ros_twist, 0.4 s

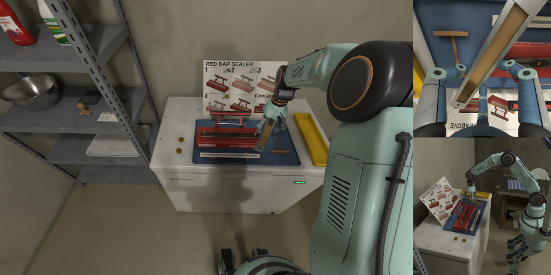R 533 -63 117, 1 0 -100, 50 86 1, 56, tips 0 -31 146, 32 21 148, -32 21 148. Base. Head 0 52. Camera 48 210 665, 62 0 -79, 0 -100 0

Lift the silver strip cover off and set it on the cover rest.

twist: {linear: {x: 0.007, y: -0.164, z: -0.096}, angular: {x: -0.01, y: 0.01, z: 1.01}}
gripper: {position: 0.041}
thumb: {thumb_x: 0.000, thumb_y: 0.000, thumb_z: 0.000}
index: {index_x: 0.000, index_y: 0.000, index_z: 0.000}
middle: {middle_x: 0.000, middle_y: 0.000, middle_z: 0.000}
cmd_vel: {linear: {x: 0.000, y: 0.000}, angular: {z: 0.000}}
head: {pan: 0.00, tilt: 0.00}
